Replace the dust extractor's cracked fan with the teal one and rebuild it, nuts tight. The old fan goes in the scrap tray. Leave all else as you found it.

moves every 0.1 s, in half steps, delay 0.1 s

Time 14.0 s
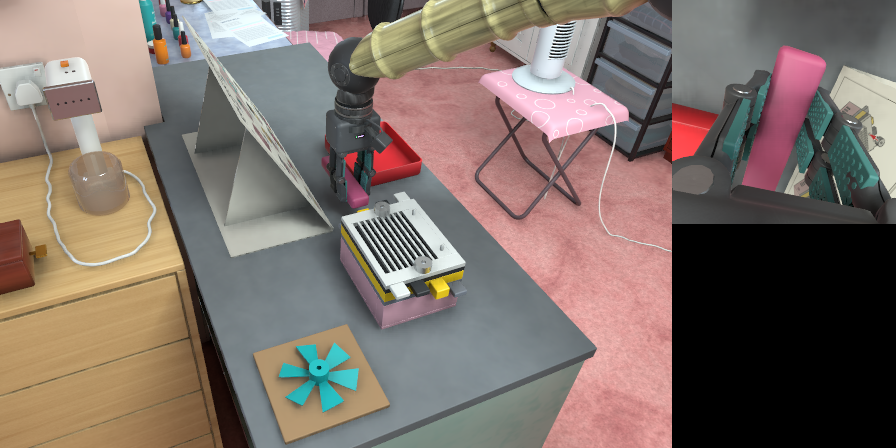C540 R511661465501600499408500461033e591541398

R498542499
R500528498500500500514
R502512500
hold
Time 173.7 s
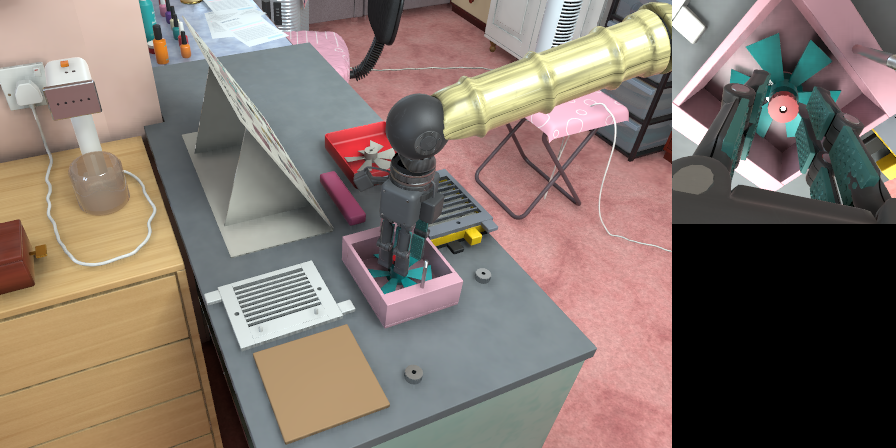C540 R529658418500600500552500585035e644568432

R500498500500492500500
hold
hold
hold
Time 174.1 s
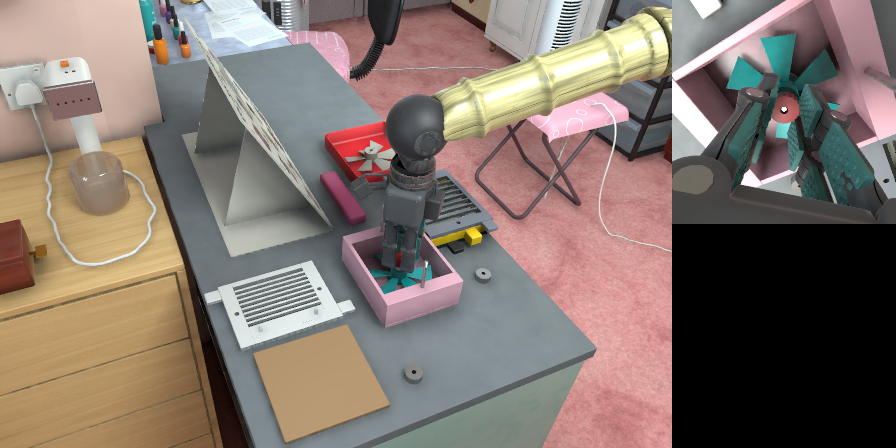C540 R529658418500600500538500592020e644569433

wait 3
R500498498
hold
hold
R500498498500544500500
R500498498500588500500e494480491
R499498496500604500500
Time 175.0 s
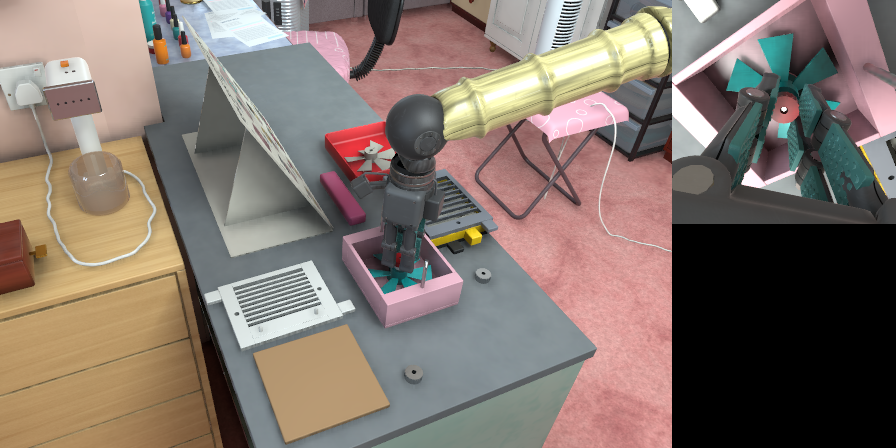C540 R529658418500600500550500586020e644568432

R500498498500604500500e491474488
R500498498500604500500
R500498498500604500500e490472486
R500498498500606500500
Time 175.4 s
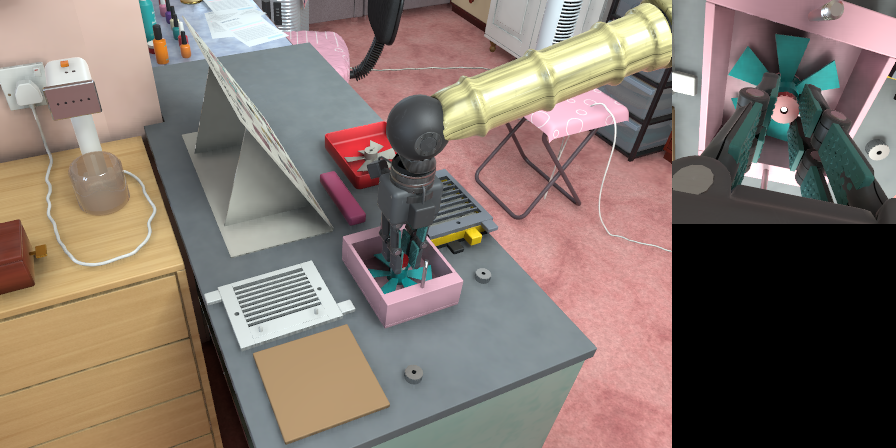C540 R529658418500600500597500526020e643562430

R500498498500604500500e488470484
R500498498500606498500
R500498498498604500500e485466481
R500498498498604500500e487466480
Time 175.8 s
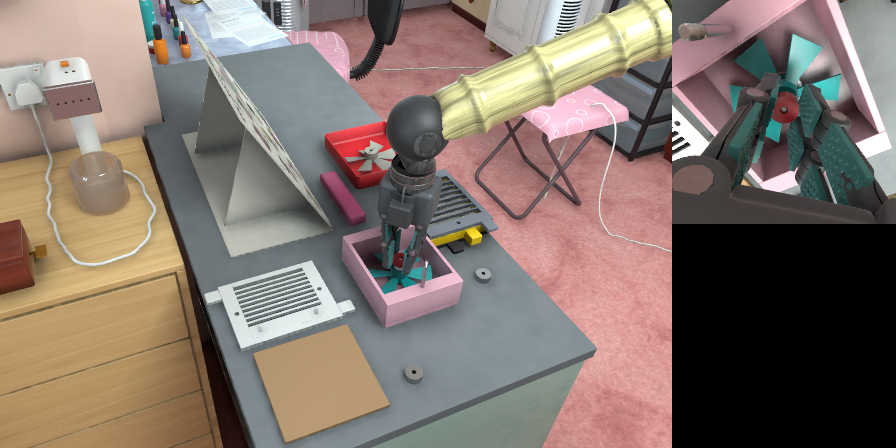C540 R529658418500600500586500449020e640555426

R499498496498608499500
R499498496498610499500e479460472
R499498496500608498500e479462472
R499498496498610499500
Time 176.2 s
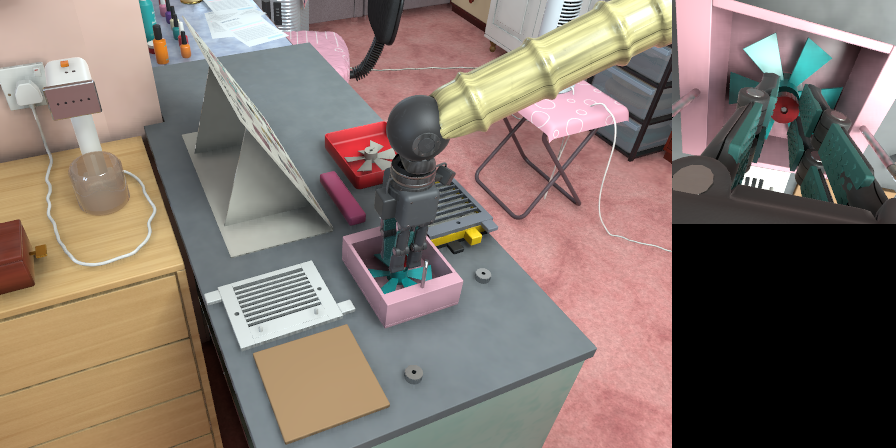C540 R529658418500600500523500403020e637547421

R499498496498612500500e473454463
R499498496498614499500
R499498496498616499500e464452455
R497498497498616500500
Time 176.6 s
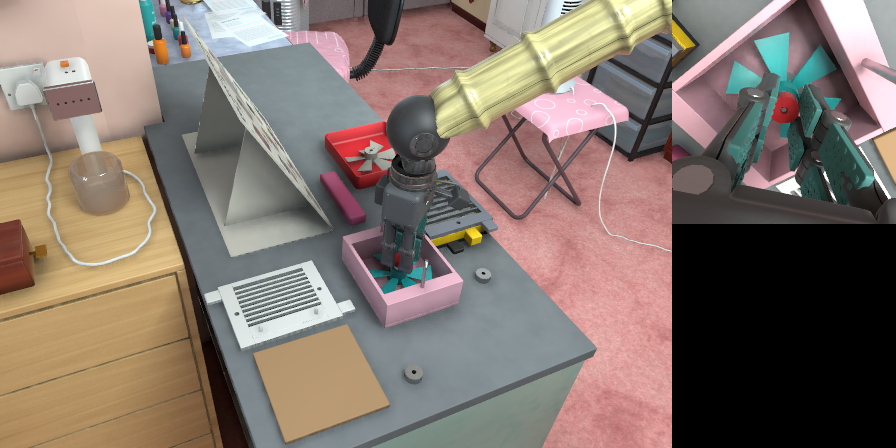C540 R529658418500600500443500418020e631537412

R497498497500616500500e459452448
R497498497500616500500
R497498497498616500500
R497498497498614500500e447458435
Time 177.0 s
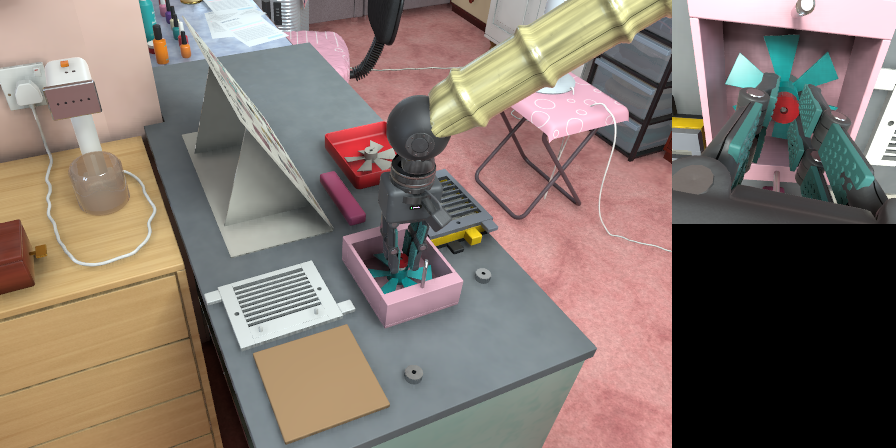C540 R529658418500600500400500491020e623526401

R497498497500616498500e445462433
R497498497500612498515
R497498497500576500500
R498496499500530500500
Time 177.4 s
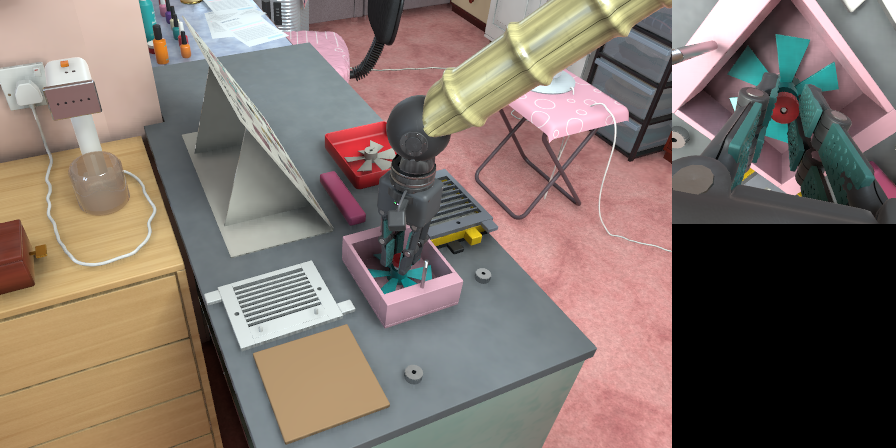C540 R529658418500600500428500569025e611518387

hold
R502502501500496498500
R500500498500460498500e521512528
R499498496502416500500
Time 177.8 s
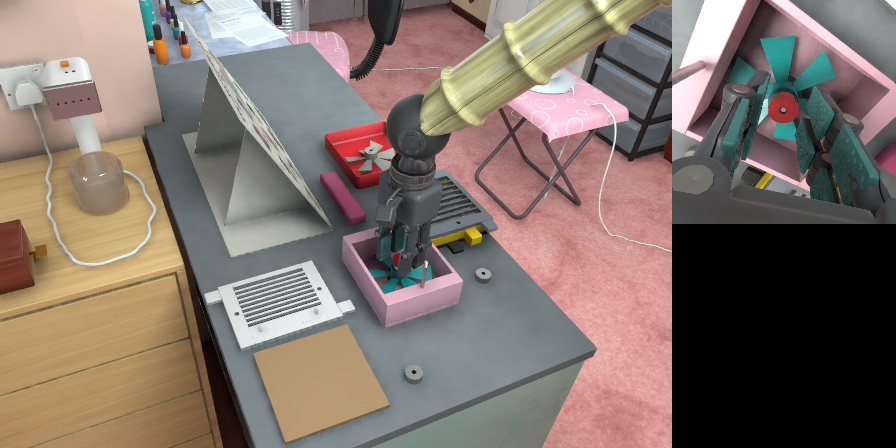C540 R529658418500600500437500578035e609517384

R502500501500392500500e558534568
R500500500500384500500
R498500500500384500500e556546569
R500500498500386500500
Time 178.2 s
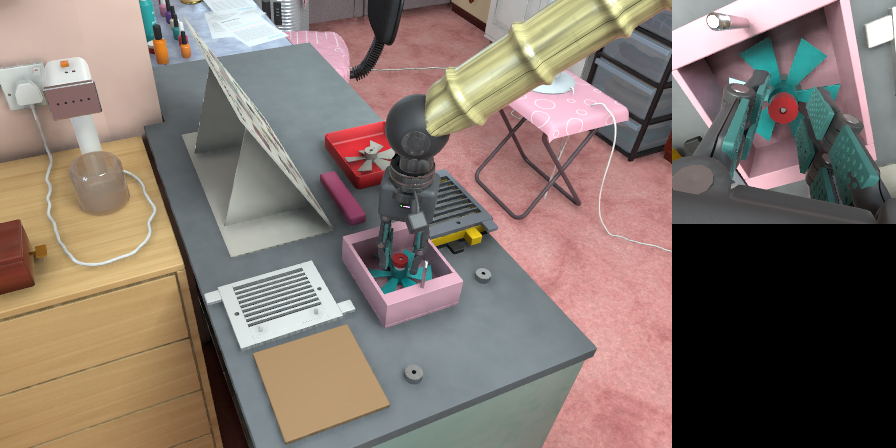C540 R529658418500600500401500515035e619523397

R500500500500386500500e549550560
R500500500500384500500
R500500500500386500500e539552552
R500500498500386502500
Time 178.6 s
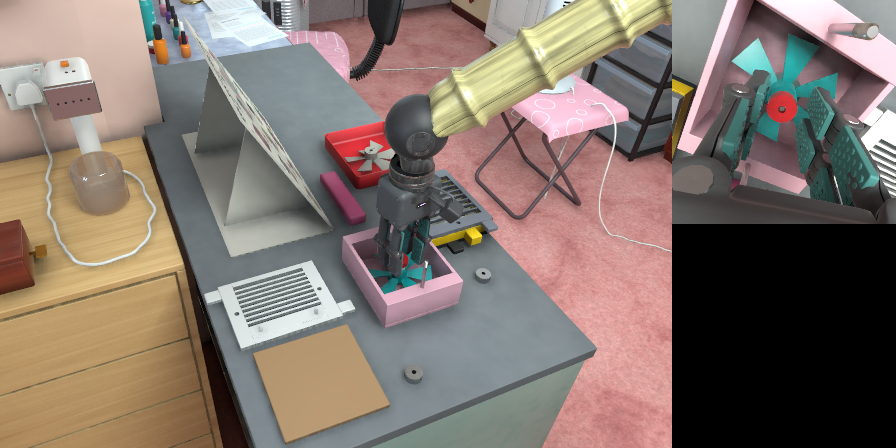C540 R529658418500600500425500434035e629534410

R502500500500388500500e533550542
R502500500500390500500
R498500500500390500500e524546533
R500500498500390500500
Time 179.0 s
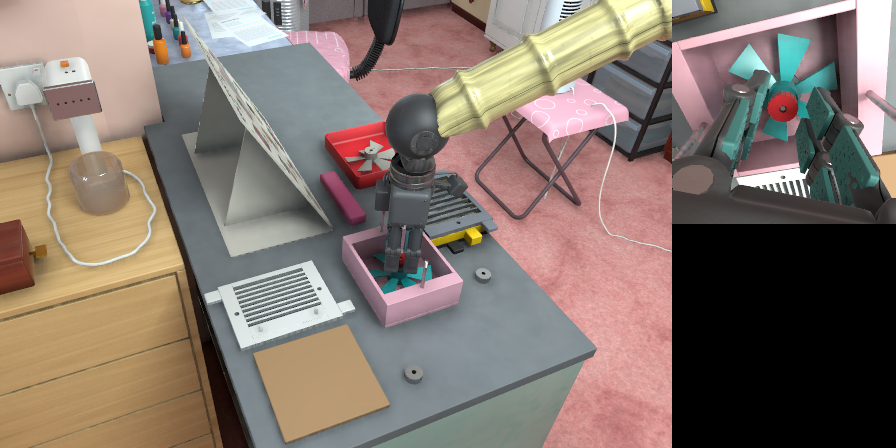C540 R529658418500600500499500400035e636545419

R500502498500392500500e519540526
R500500500500394502500
R500500500500394502500e516538523
R500500498502394500500e513538521
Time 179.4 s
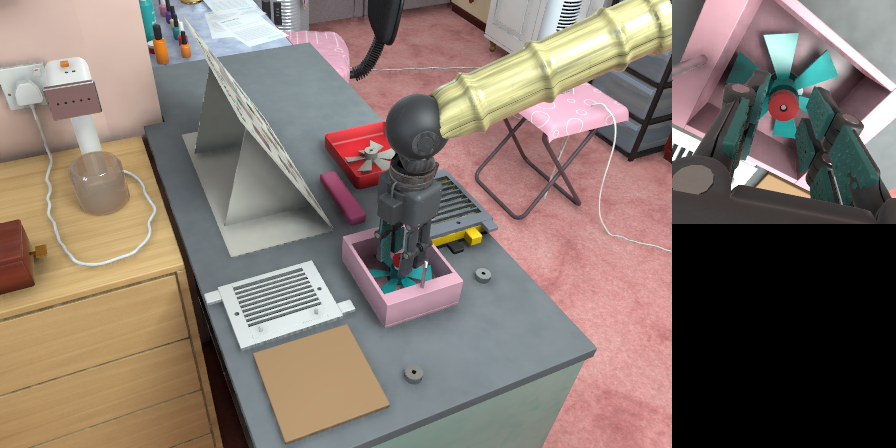C540 R529658418500600500572500431035e640553425

R500502498502396500500
R500500500500396500500e510532516
R500498500500396500500
R500500500500396500500e510532514
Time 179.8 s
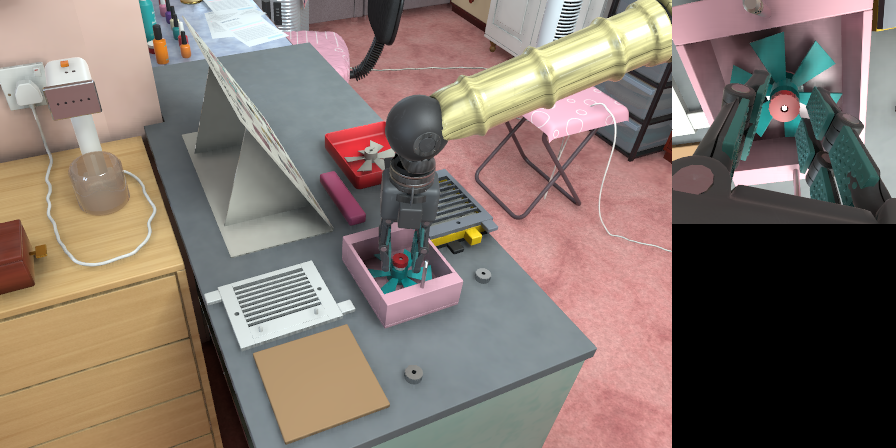C540 R529658418500600500600500503035e642561429

R500500498500396500500
R500500500500394500500e510532514
R500500500500396500500
R500502498500424500500
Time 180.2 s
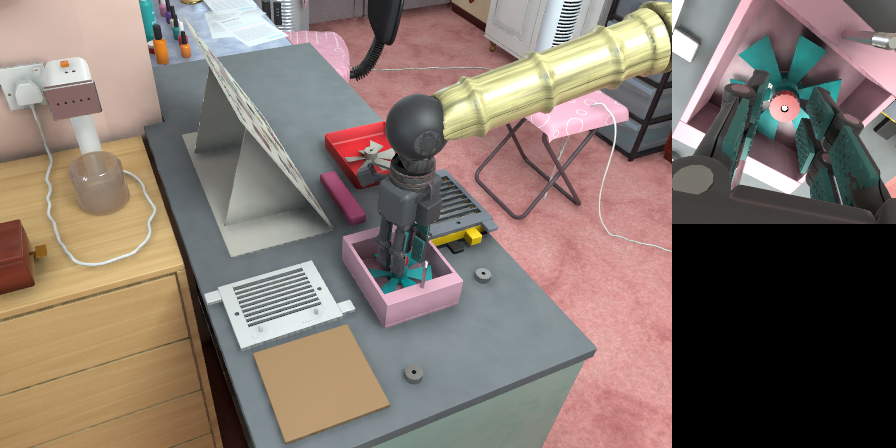C540 R529658418500600500568500574035e644567432

R500500498500466502465
hold
R500498500500500500500
hold
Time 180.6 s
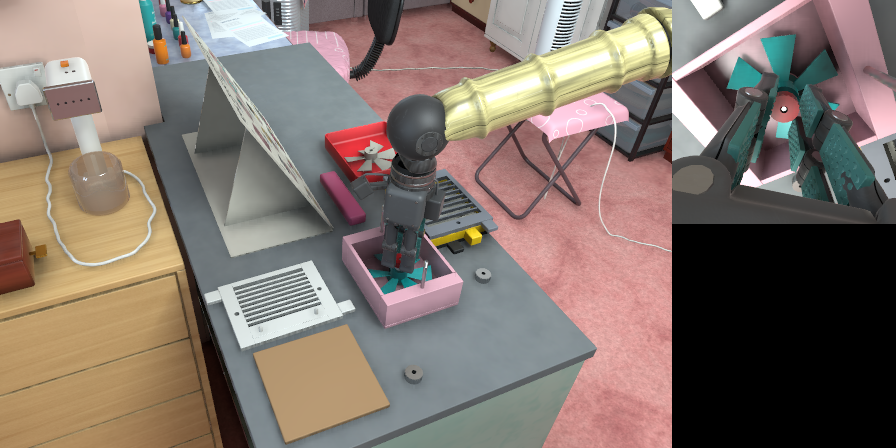C540 R529658418500600500539500592021e645569433

hold
hold
R500500498500544500500e500494498
R500500498500588500500
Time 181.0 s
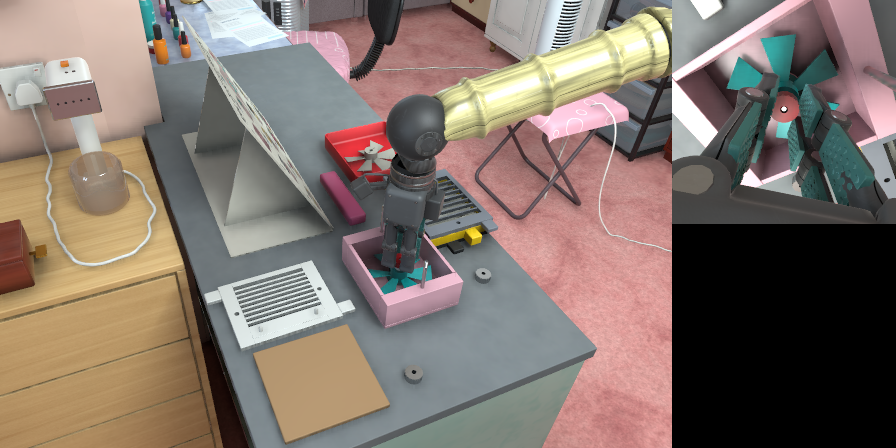C540 R529658418500600500542500591021e645569433

R500500498500604500500e493476489
R500500498498604500500
R500502498498604500500e491474488
R500502498500604498500
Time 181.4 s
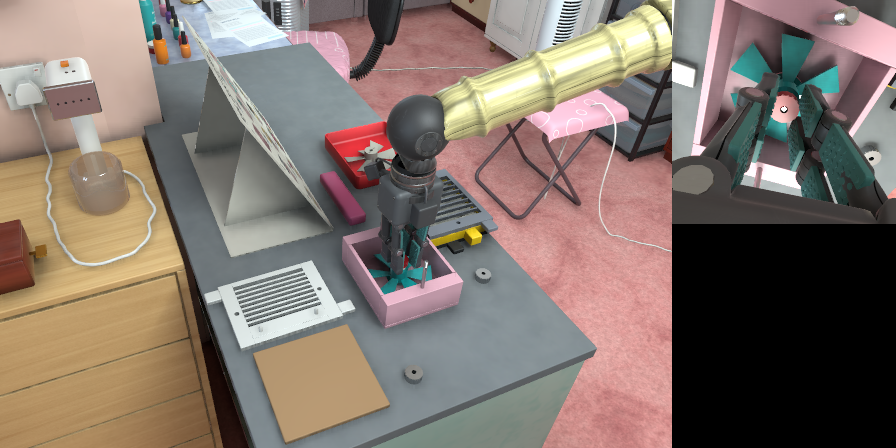C540 R529658418500600500594500535020e644564431

R500502498500604498500e489474488
R500502498498606500500
R500502498498606500500
R500502498500606498500e485468481
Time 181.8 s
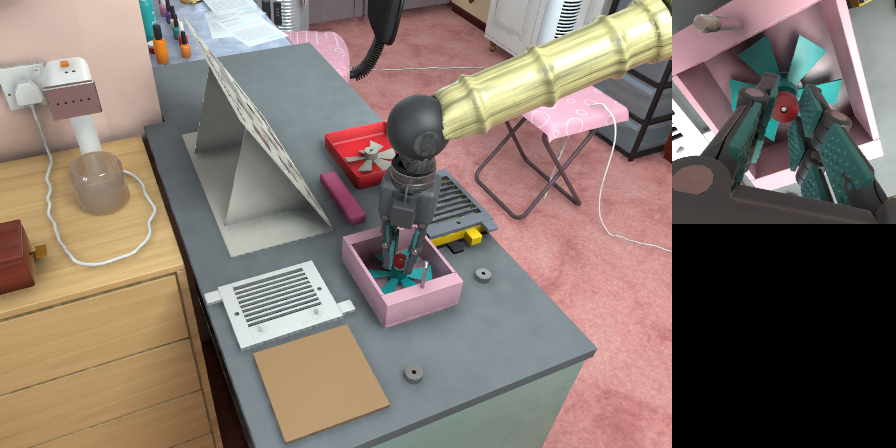C540 R529658418500600500591500458020e642558428

R500502498500604498500
R500502498500606498500e482464478
R500502498500608498500
R500502498498610500500e479460472
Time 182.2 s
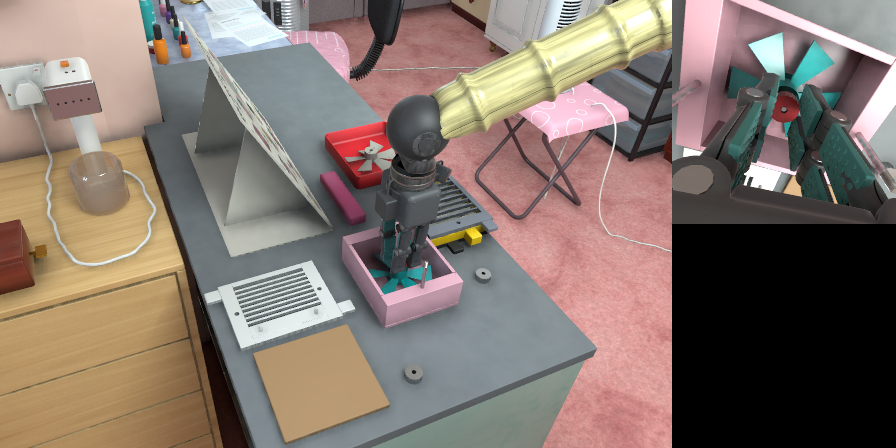C540 R529658418500600500533500406020e639550423

R500504498498610500500
R500504498498612499500e471458466
R498504499500612498500e469458464
R498504499500614498500
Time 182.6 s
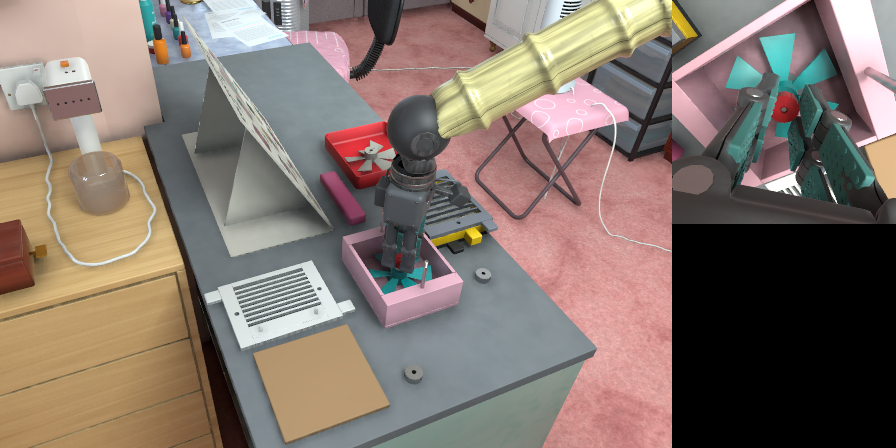C540 R529658418500600500452500412020e634541416

R498504499498616499500e460450452
R498504499500616500500e457452449
R498504499500616500500
R498504499500616500500e448454438
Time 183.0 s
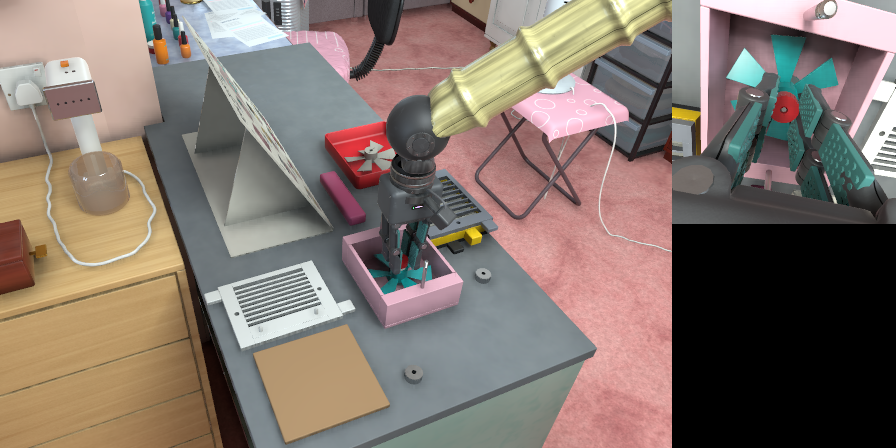C540 R529658418500600500402500479020e626530406

R498504499500616498500
R498504499500618498500e440460432
R498504499500614500500
R498504499500580500500
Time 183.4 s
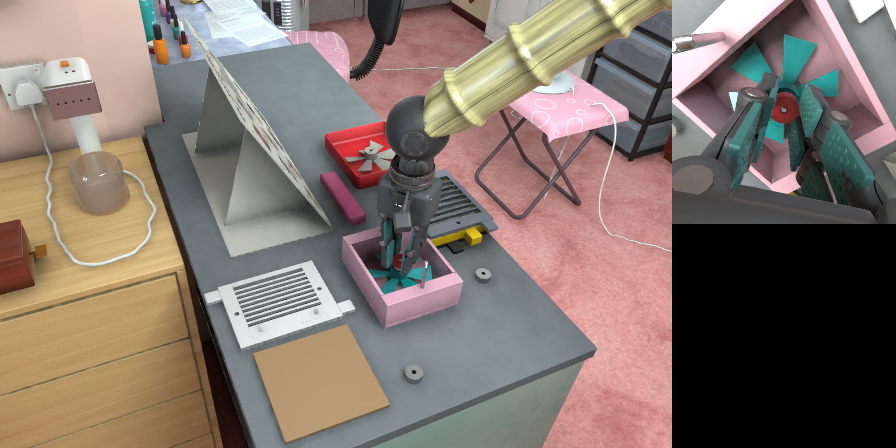C540 R529658418500600500420500560021e616521392

R498504499500536500500
hold
hold
R498504499500502500513
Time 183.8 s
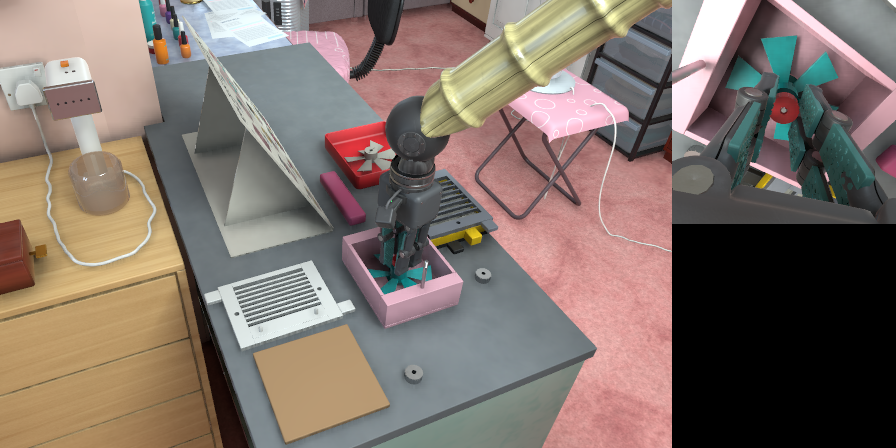C540 R529659418500600500437500578021e610518386

hold
hold
hold
R500498498
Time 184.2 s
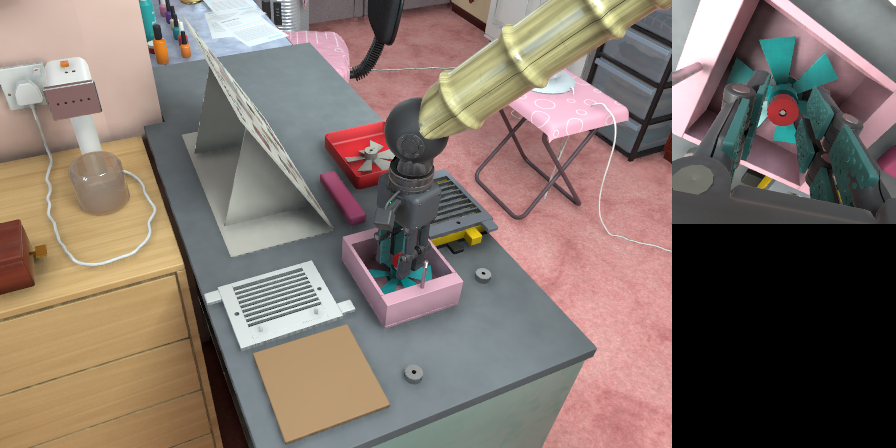C540 R529659418500600500438500578035e610518386

hold
hold
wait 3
R500502500
hold
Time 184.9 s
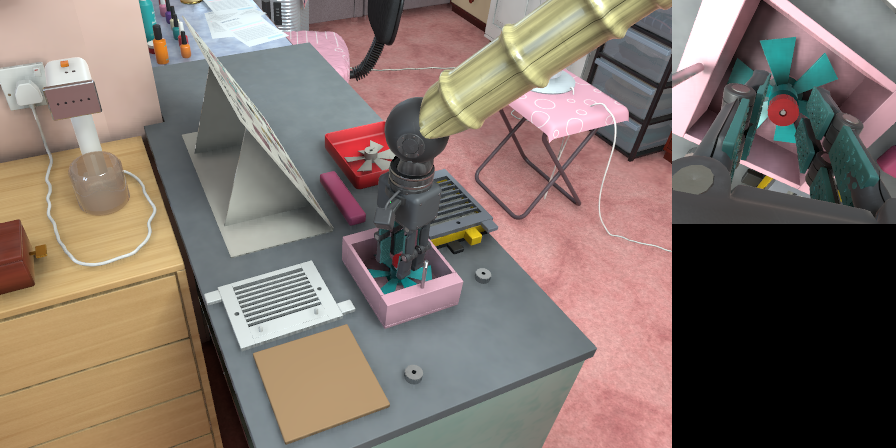C540 R529659418500600500438500578035e610518386

R500500500
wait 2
R500470500e515488494
R502444501500498500500e533478490
R518436506500486500500e550478496
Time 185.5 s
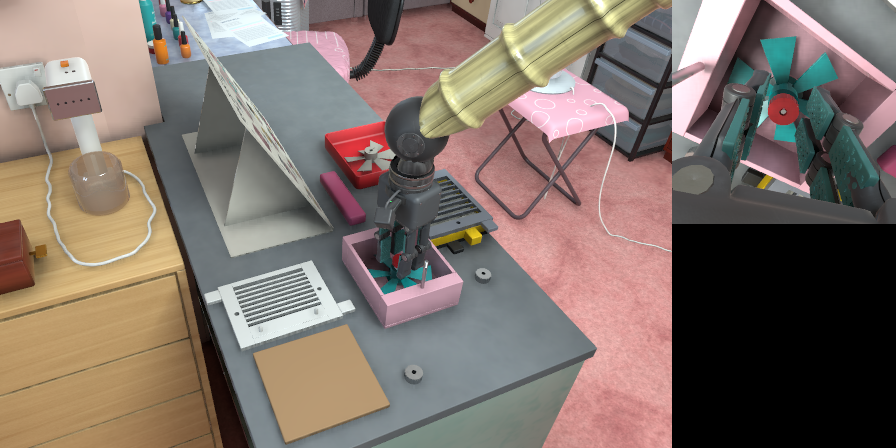C540 R529657418500600500438500578035e611517385

R537448516500470500505e567488513
R566474534500446500500e594504541
R591498546500424500508e618522564
R605510553500414500500e630536569
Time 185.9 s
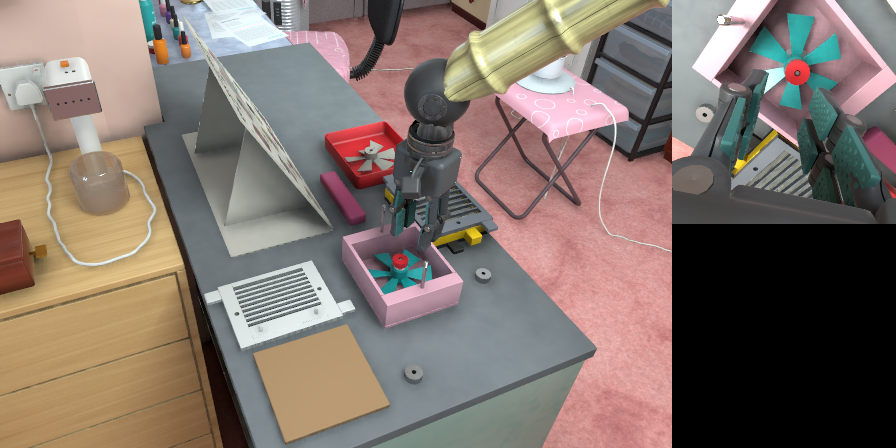C540 R537646422500600500421500562040e626514388

R605512553502414500504e630544563
R602510549502414500500e631550557
R598508548501416498500e627554548
R584508541501428498500
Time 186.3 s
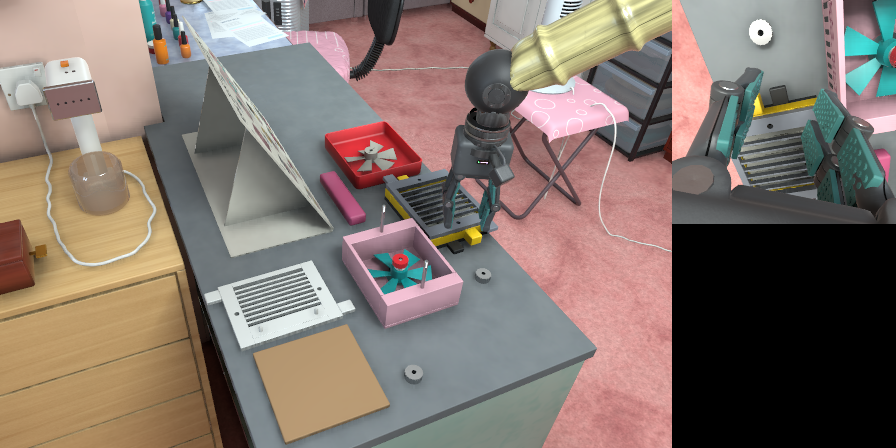C540 R559649434499600500400499501047e655524403

R565506532500444498500
R535502516500470498500
hold
hold
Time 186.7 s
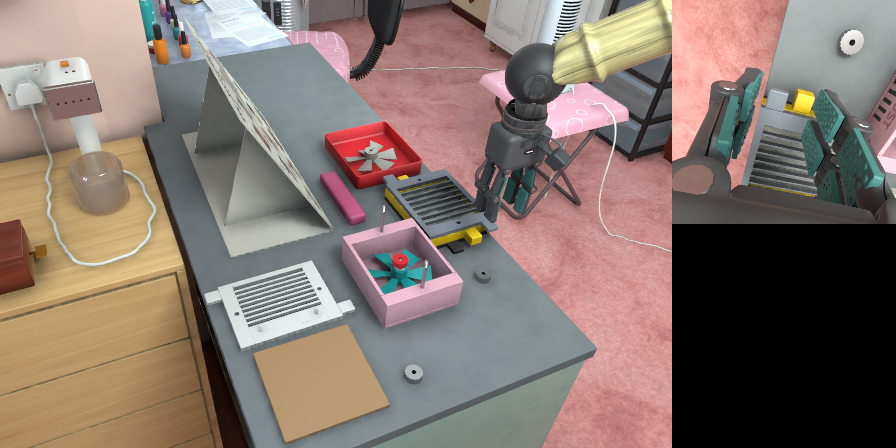C540 R573650441499600499408499461047e673532409

hold
R500520502502500500494
R503542503500500500490e489514515
R500548502500500500500e488518519
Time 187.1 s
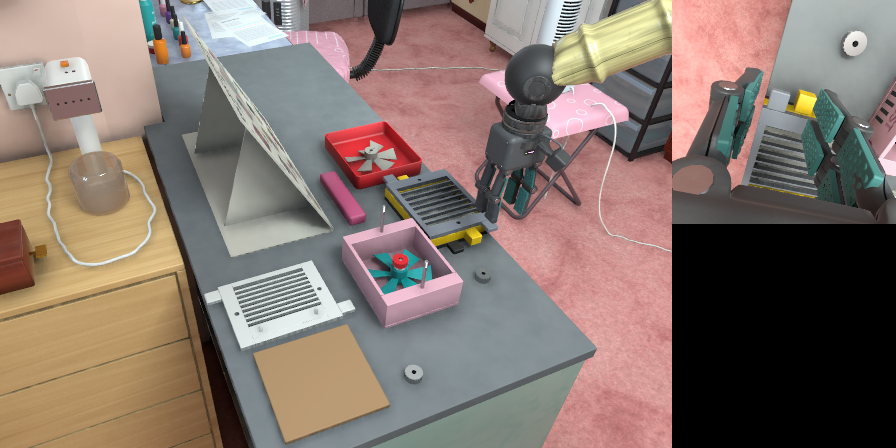C540 R574651441500600500408500461046e672532409

R500542502e489514515
R502532500e488510511
R500524498e492508508
R500514498
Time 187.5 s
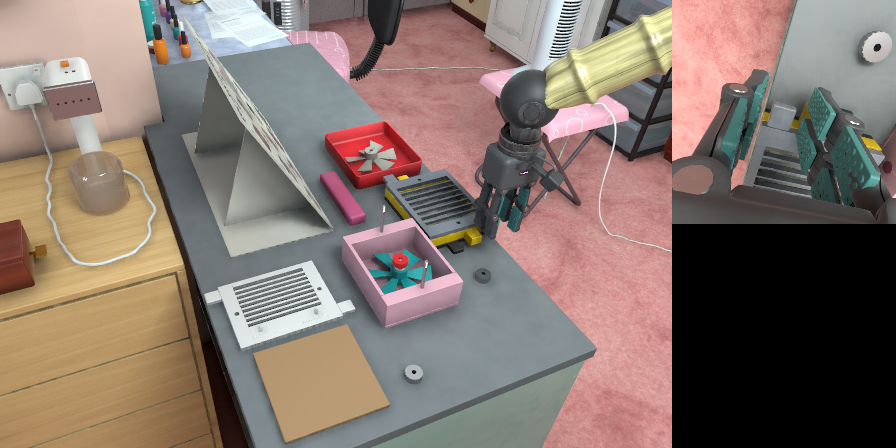C540 R574661442500600500408500461037e669535412

hold
hold
R498498499500500500463
hold
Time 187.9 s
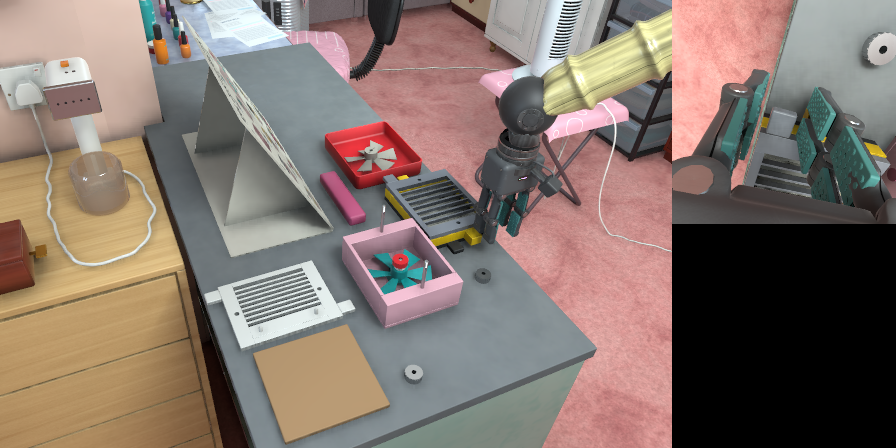C540 R574663441500600500408500461037e668536413

hold
hold
hold
hold
R500484500
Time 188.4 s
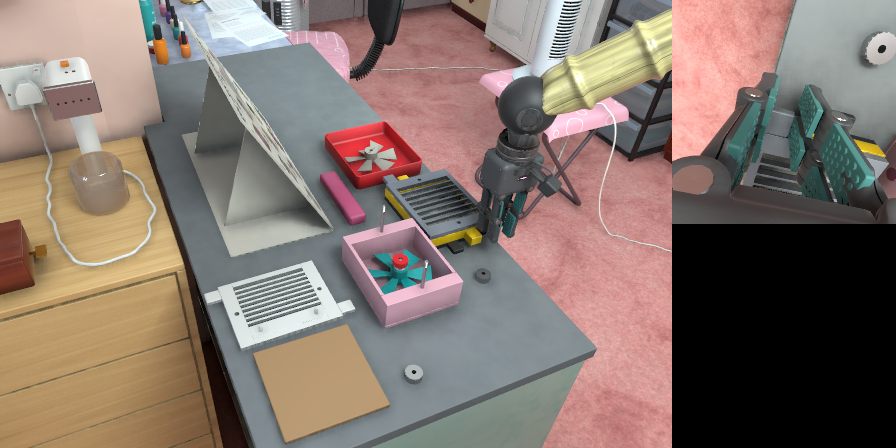C540 R574663441500600500408500461021e668536413

R499466496
R490440486
R476424471e508470473
R457418451e492464469
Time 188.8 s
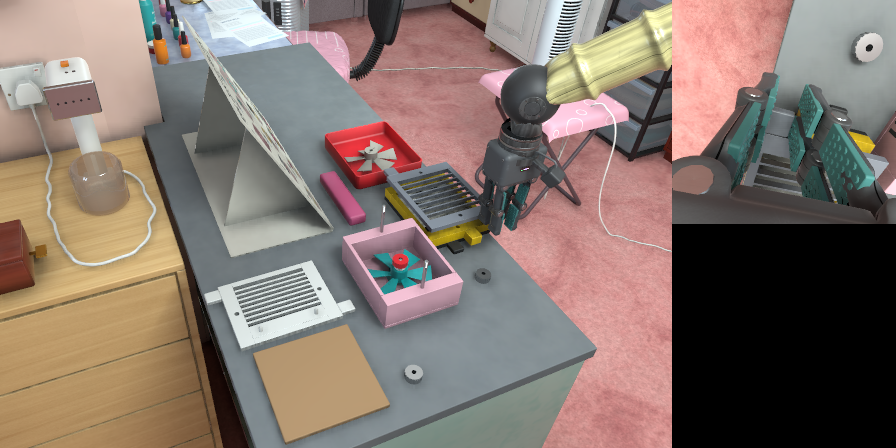C540 R573656440500600500408500461021e670533410

R445424433e473458465
R436438421500502500500e459458467
R433454417e449462469
R439474426e449472477
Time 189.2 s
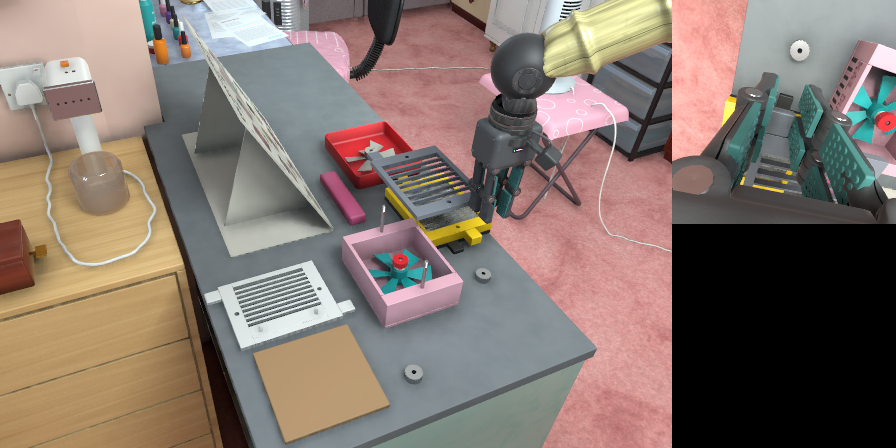C540 R562640427500600500408500461021e665524403

R451490442e457484486
R474500467
R491500490
hold
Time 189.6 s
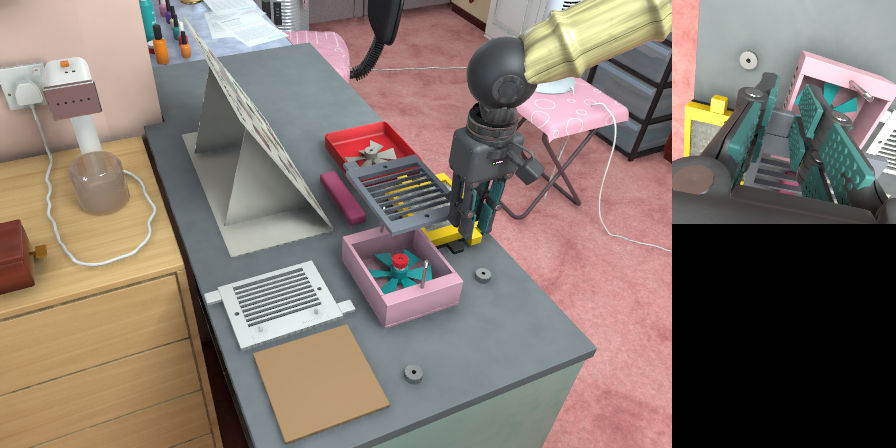C540 R552637415501600500408501462021e656520399

hold
R497502472
R495502444
R494500433502502500500
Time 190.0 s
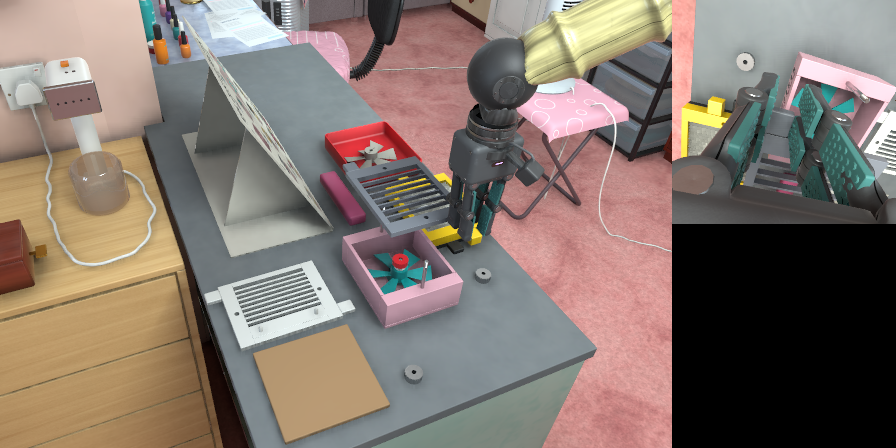C540 R552637414500600500408500462021e656519398

R495502435500502500500e488484482
R497506453
R497508472
R499510486
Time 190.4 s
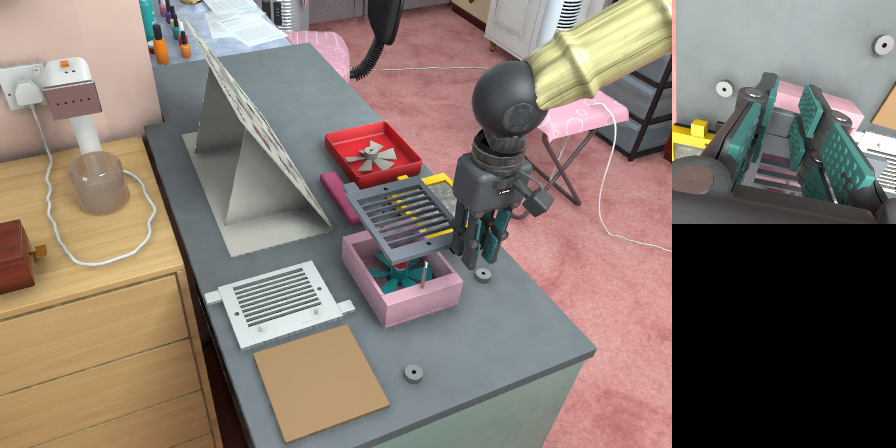C540 R551638400500600501407501462021e652515394

R499512494
R500512500
R500510502
R500510500
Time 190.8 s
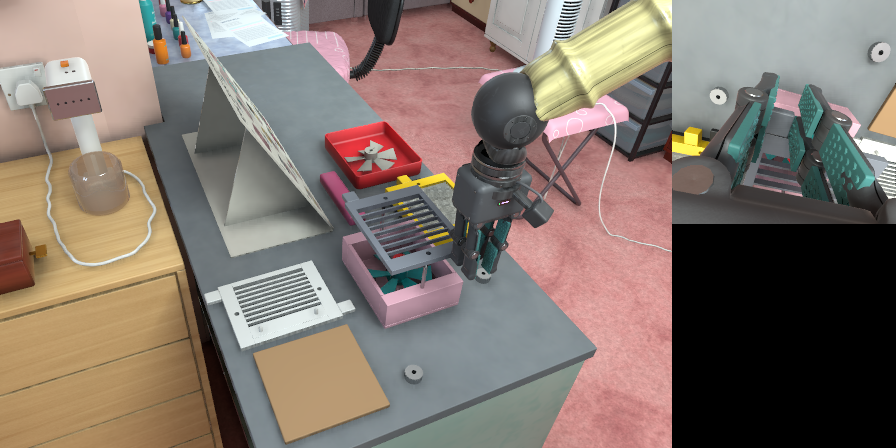C540 R551640398500600500407500462021e651515394

R500510498
R500508498
hold
hold
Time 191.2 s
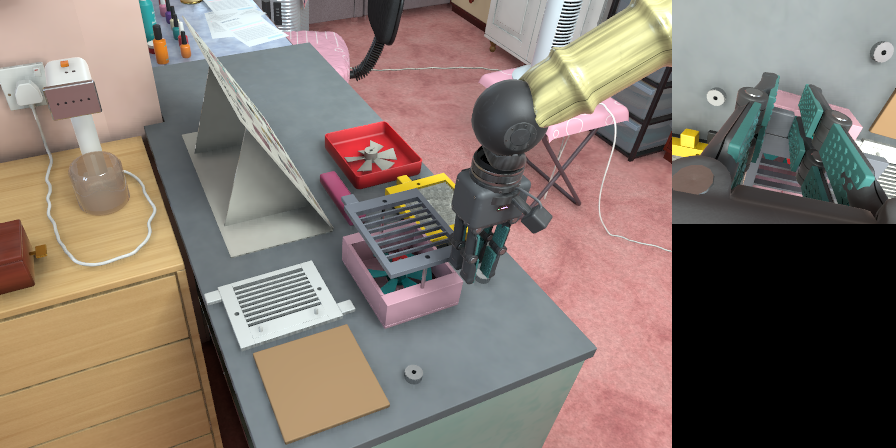C540 R551642398500600500408500462021e650515394

hold
R500502500
R500506500
R500508500
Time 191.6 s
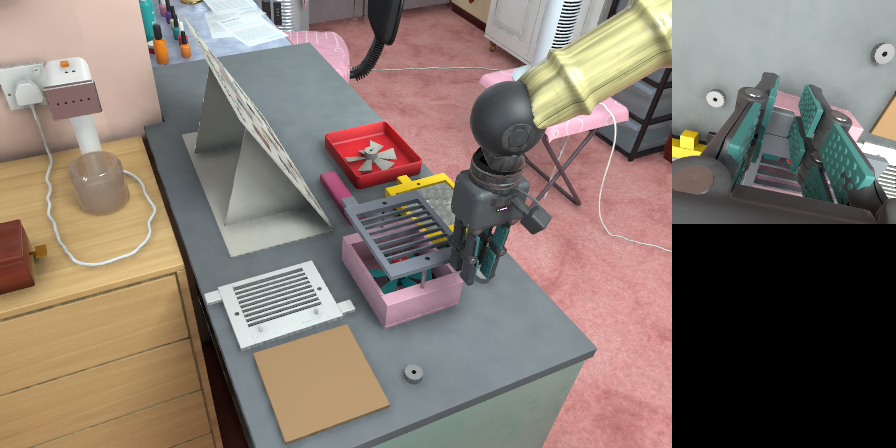C540 R551643398500600500408500462021e649515394

R502508500
R502508500
R502508500
R502506500
